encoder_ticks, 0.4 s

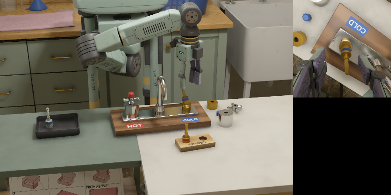R joints 31 116 -62 106 -56 107 -131, 564 202 148, 0 0 -100, 61 -79 0, 52. Torso joints 520. Camera 2087 -123 838, -89 10 -44, 12 99 -2
2398,3366,1342,3249,1408,3262,558,52,520

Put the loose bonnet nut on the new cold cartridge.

2259,3383,1317,3250,1413,3234,680,52,520
